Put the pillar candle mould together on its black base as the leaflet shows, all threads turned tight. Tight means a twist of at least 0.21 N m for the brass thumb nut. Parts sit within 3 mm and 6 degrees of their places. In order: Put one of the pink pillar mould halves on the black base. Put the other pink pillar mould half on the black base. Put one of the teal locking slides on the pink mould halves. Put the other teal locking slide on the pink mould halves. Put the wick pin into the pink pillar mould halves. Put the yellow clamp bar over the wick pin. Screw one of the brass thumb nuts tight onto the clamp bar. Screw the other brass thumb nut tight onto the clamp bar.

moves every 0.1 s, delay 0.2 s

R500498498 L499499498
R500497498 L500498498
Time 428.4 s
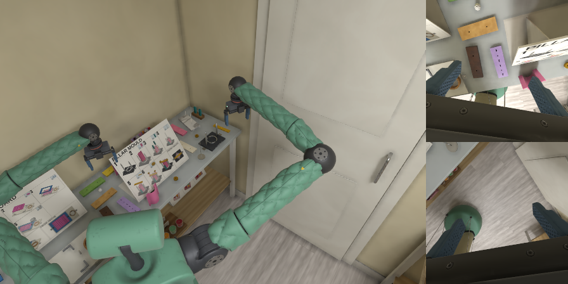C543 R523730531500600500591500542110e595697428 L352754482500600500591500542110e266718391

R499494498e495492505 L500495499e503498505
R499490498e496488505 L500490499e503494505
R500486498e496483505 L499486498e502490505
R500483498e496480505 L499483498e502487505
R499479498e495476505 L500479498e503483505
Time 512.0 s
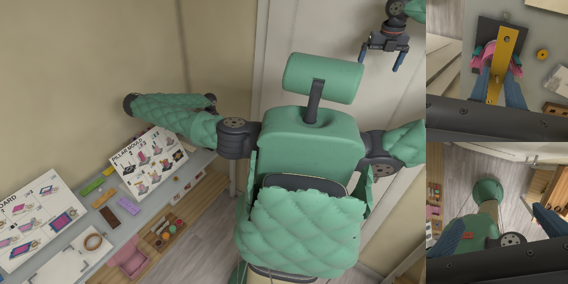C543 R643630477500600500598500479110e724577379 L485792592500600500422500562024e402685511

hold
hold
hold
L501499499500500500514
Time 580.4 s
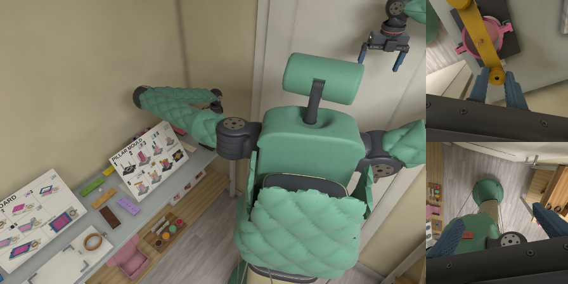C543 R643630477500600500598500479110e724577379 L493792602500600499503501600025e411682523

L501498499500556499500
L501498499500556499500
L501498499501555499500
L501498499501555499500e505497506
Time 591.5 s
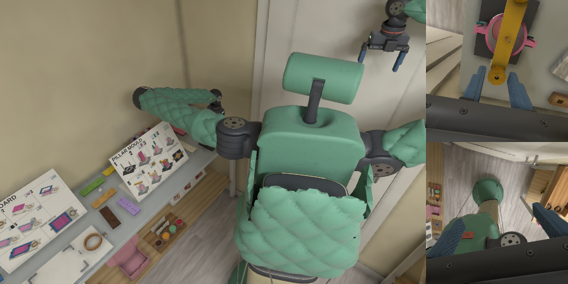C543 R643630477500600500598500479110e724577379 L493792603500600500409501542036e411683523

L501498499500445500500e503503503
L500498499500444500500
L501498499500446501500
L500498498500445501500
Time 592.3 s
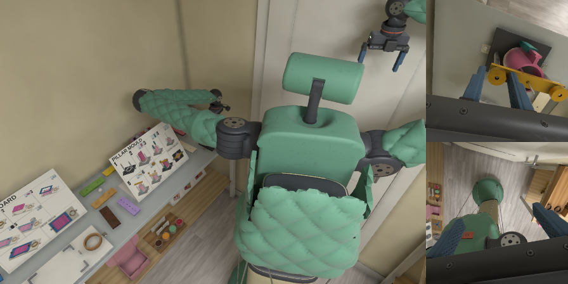C543 R643630477500600500598500479110e724577379 L494792603500600500474500403036e411686522

L501498499500449501500e504503504
L501498499500468500500
L501497499500489500500
hold
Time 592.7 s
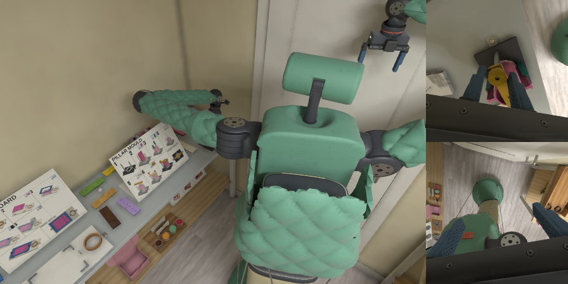C543 R643630477500600500598500479110e724577379 L494792603500600500541500409036e410687521

L501498498500500500500
L500498499500500500464
hold
hold
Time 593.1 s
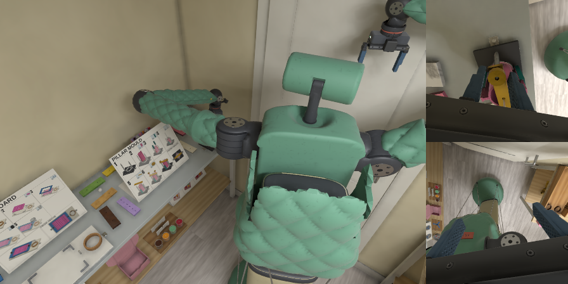C543 R644630477500600500598500479110e724577379 L494792603500600499543499410036e410687521

hold
L501499499500504500500
L501499499500523500500
L501499499500543500500
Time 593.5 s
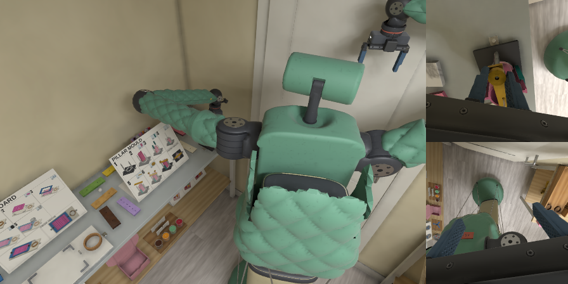C543 R644630477500600500598500479110e724577379 L494792602500600499541499409027e410687521

L500499499500553499500e504498505
L500499499501556499500
L500499499501555500500
L501498499500556500500e505498506
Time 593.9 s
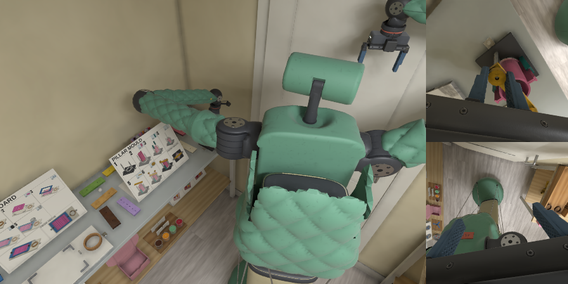C543 R643630477500600500598500479110e724577379 L494792602500600499481499402027e410686522

L501498499500555500500
L501498499501555500500
L501498499501555499500e504497505
L501498499500554499500
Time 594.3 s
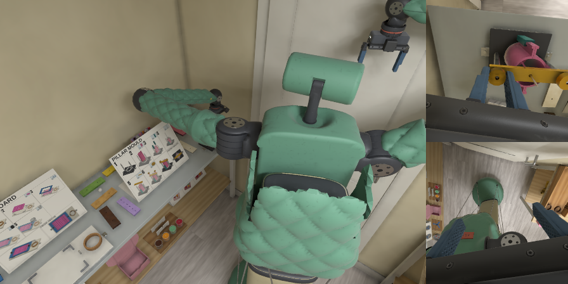C543 R643630477500600500598500479110e724577379 L494792602500600499410500457025e411685522

L501498499500556500500
L501498499500556499500
L501498499500555499500e504498505
L501498499500555499500
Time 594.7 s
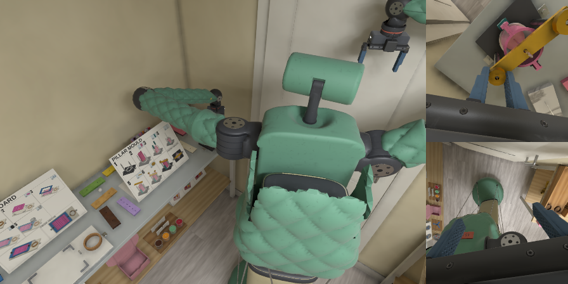C543 R644630477500600500598500479110e724577379 L494792602500600499404500527025e411684523

L501499499500555499500
L501499499500555499500e504499504
L501499499500555499500
L501499499500556499500e504496505
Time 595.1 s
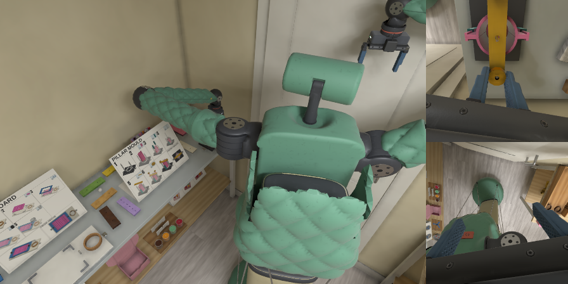C543 R644630477500600500598500479110e724577379 L494792602500600499454501589025e411683523

L501499499500555499500
L501499499500554500500
L501499499500555500500
L501499499500556499500e505497506
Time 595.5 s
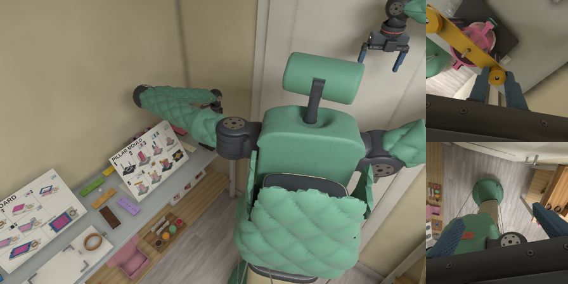C543 R644630477500600500598500479110e724577379 L494792602500600499543501590025e412682524

L501499499500555499500
L501499499501556500500
L501499500501556500500
L501499500500556499500e505499505
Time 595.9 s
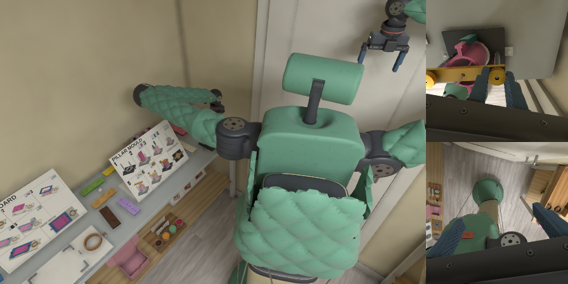C543 R644630477500600500598500479110e724578379 L494792602500600499592500540025e412681524

L501499500500554499500
L501499500501551499500
L501499500501533500500e504498505
L501499499500513500500
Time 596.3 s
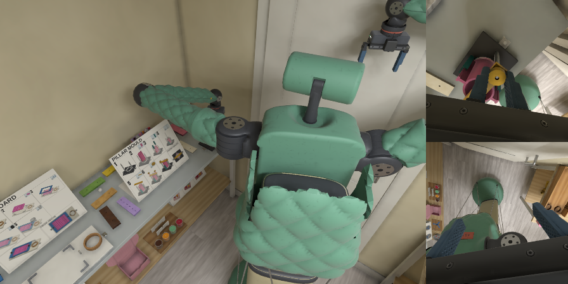C543 R644630477500600500598500479110e724577379 L494792602500600499588499453025e412680524

hold
hold
L501499499500500500511
hold
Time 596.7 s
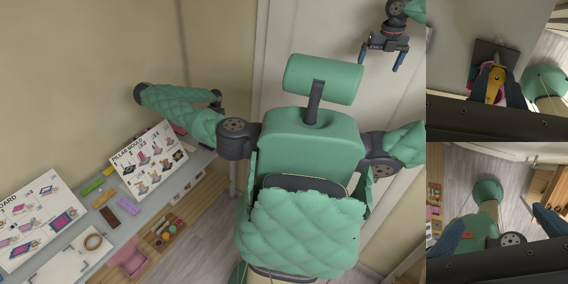C543 R643630477500600500598500479110e724578379 L494792602500600499582500443025e412679525

hold
L501498499
L501498499500496500500
L501498499501478500500
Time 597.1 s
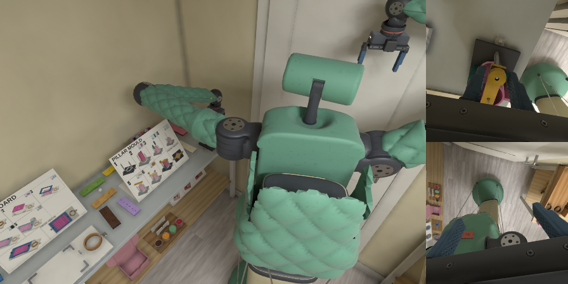C543 R643630477500600500598500479110e724578379 L494793603500600499582499443036e413679525

L500498498500459500500
L500498498500449500500
L501498499500447501500e504501504
L501498499500448501500
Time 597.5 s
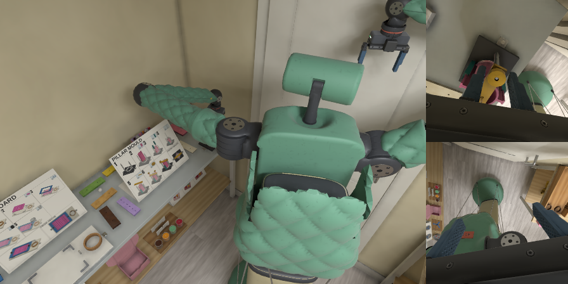C543 R644630477500600500598500479110e724578379 L494793603500600499598499481036e412681524

L501498499500447500500
L501499499500447500500
L501498499500447500500e503503503
L500498499500447501500
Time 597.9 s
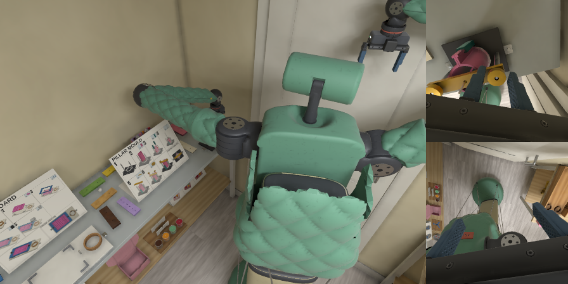C543 R644631477500600500598500479110e724577379 L494793603500600499583500555036e412682524

L500498498500447501500
L501498498500448500500e503503503
L501498499501447500500
L501498499500447501500
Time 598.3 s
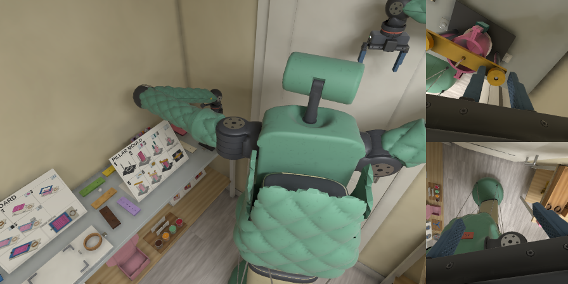C543 R643630477500600500598500479110e724577379 L494793602500600499520501598036e412682523

L500499498500447501500e503503503
L501498499500447500500
L501497499500450500500
L500498499500469500500
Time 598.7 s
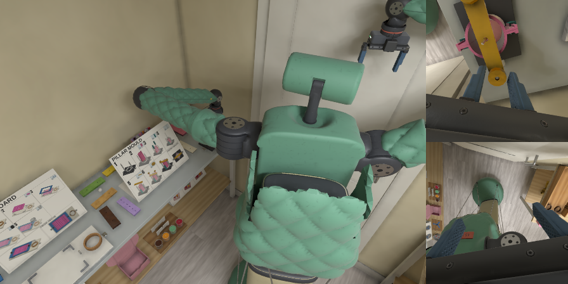C543 R643630477500600500598500479110e724577379 L494793603500600499445501583036e411683523

hold
L501498499500498500500
hold
L501498499500500501464
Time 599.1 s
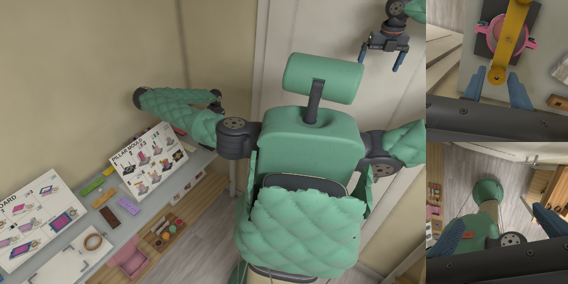C543 R643630477500600500598500479110e724577379 L493793603501600499418501557036e411684523

hold
hold
hold
hold
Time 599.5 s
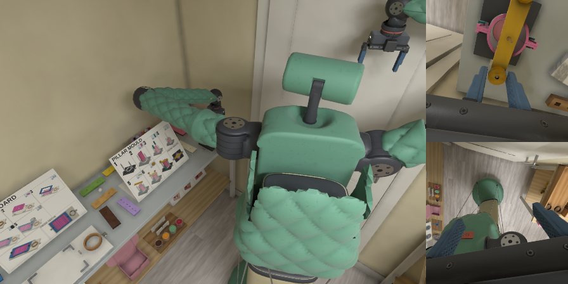C543 R644630477500600500598500479110e724577379 L494792603500600499418500557026e411684523

hold
L500499498501511500500
L500499498501531499500e504499504
L500499498500544500500
L500499498500549500500
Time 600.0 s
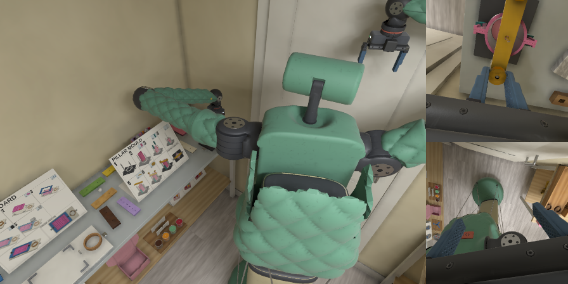C543 R644630477500600500598500479110e724577379 L494792603500600500431500573025e411683523

L500499499500550500500e504499505
L500499499500552500500
L501498499500550500500
L501498499500551500500e505497506
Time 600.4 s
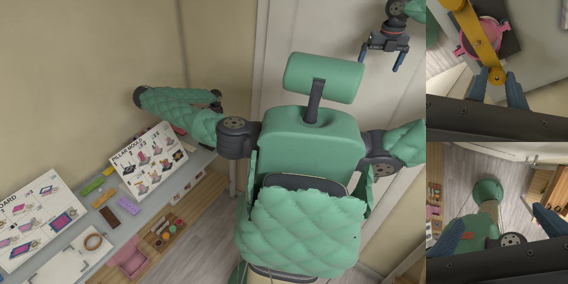C543 R643631477500600500598500479110e724577379 L494793602500600500496500600028e412683523

L501498499500538500500
L501498499500519500500
hold
hold
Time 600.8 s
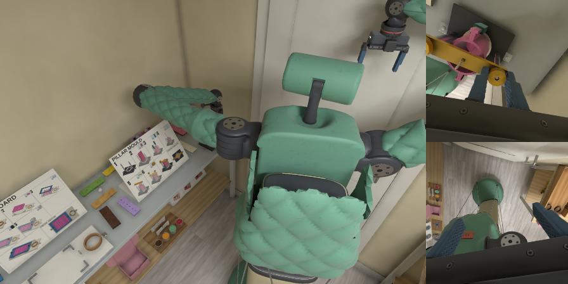C543 R643630477500600500598500479110e724577379 L494793602500600499548501588027e412681524

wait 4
L501497499
hold
hold
L501497499500515500500
L501497499500527500500
L501498499500521500500
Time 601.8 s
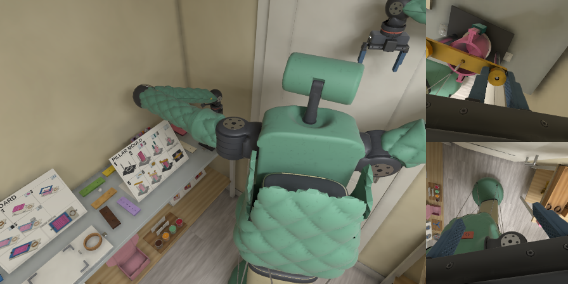C543 R643630477500600500598500479110e724577379 L494793602500600499550501587027e412681524

L501498499500508500500
hold
hold
L501498499501501500515
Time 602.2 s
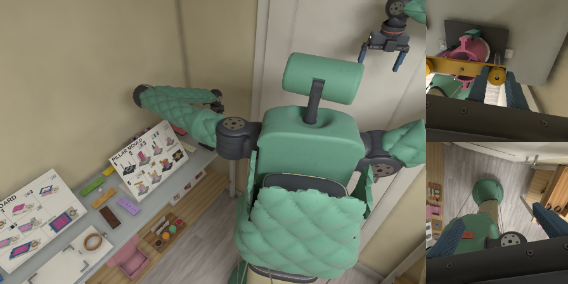C543 R643630477500600500598500479110e724577379 L494793602500600499569501572027e412682524

hold
L501498499500500500500
hold
L501493499
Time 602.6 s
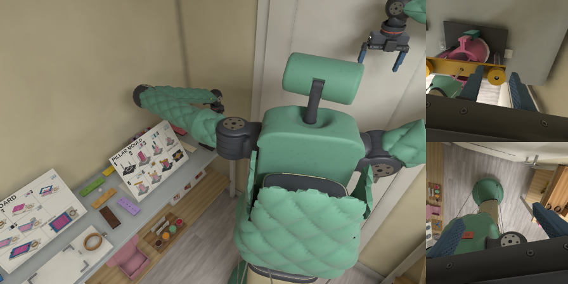C543 R643630477500600500598500479110e724577379 L494793603500600500570500572042e412682524

L500483498
L501470497
L502460494e495487495
Re500496507 L505457486500500500505e493485493
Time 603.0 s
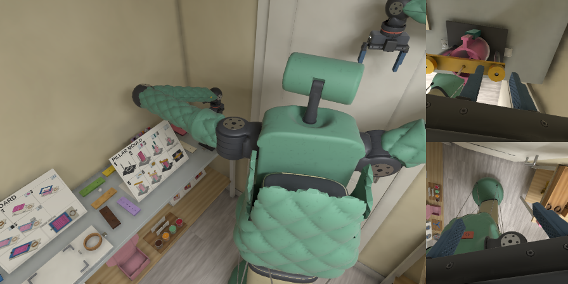C543 R643630477500600500598500479110e724577379 L494784602500600500570500572042e410680522

L510459476e491485491
L513465467500500500511
L514469462
L514473461499500500505
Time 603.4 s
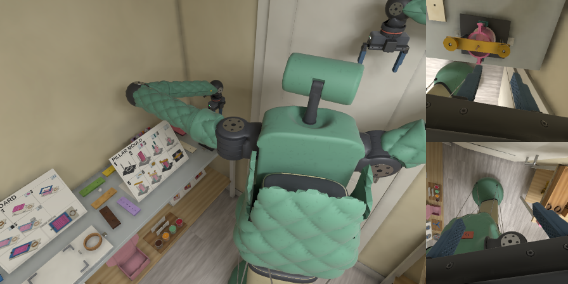C543 R644630477500600500598500479110e724579379 L498768592500600500570500572053e405674516

L515476461
L512480468
L510484475
L507490484
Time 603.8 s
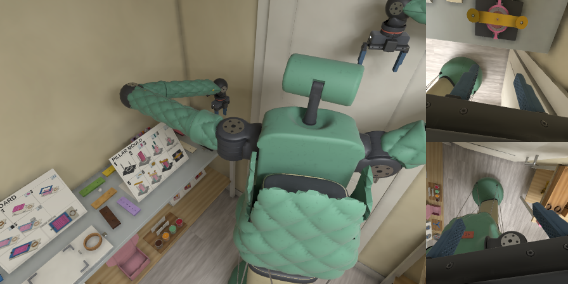C543 R643630477500600500598500479110e724578379 L503760578500600500570500572058e401672511

L503495493
L501498497500500500503
hold
hold
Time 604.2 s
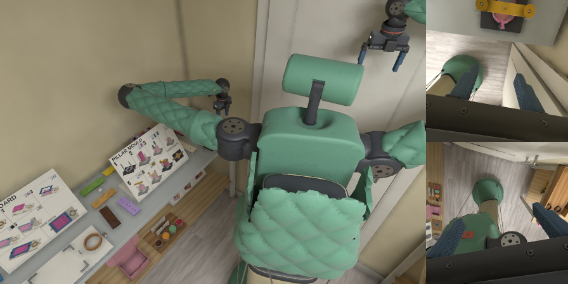C543 R644630477500600500598500479110e724578379 L504757574500600500570500572058e400672510

hold
hold
L501498499
hold
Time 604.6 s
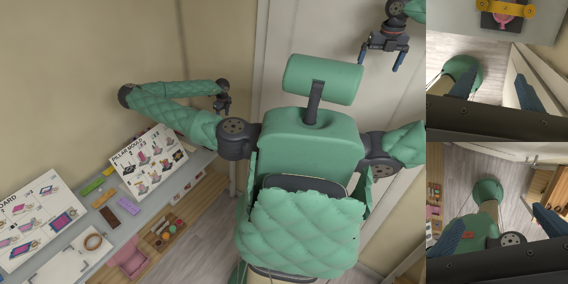C543 R643630477500600500598500479110e724578379 L504758574500600499570500572061e400672510

hold
hold
hold
hold
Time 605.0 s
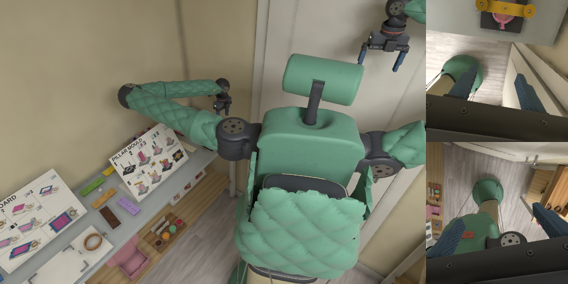C543 R644630477500600500598500479110e724578379 L504758574500600499570500572061e400672510

done
